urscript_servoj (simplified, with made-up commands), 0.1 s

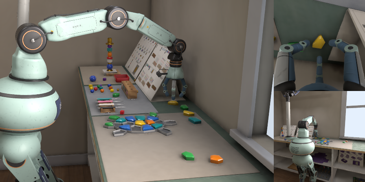R joints -10 66 49 -1 60 -58, 660 119 848, 0 0 -100, 36 93 0, 60, tips 0 -38 147, 33 19 146, -33 20 147. Torso joints 308. Base. Camera 97 -1632 1362, 20 94 -26, 98 -20 2
servoj([-0.1746, 1.1549, 0.8472, -0.0211, 1.0519, -1.0153])
rq_move(147)
set_thumb([0.000, -0.038, 0.147])
set_index([0.033, 0.019, 0.146])
set_middle([-0.033, 0.020, 0.147])
set_torso([0.308])
set_base([0.000, 0.000, 0.0000])

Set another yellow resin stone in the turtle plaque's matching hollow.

servoj([-0.1746, 1.1647, 0.8486, -0.0211, 1.0406, -1.0135])
rq_move(156)
set_thumb([0.000, -0.033, 0.147])
set_index([0.029, 0.017, 0.146])
set_middle([-0.029, 0.017, 0.147])
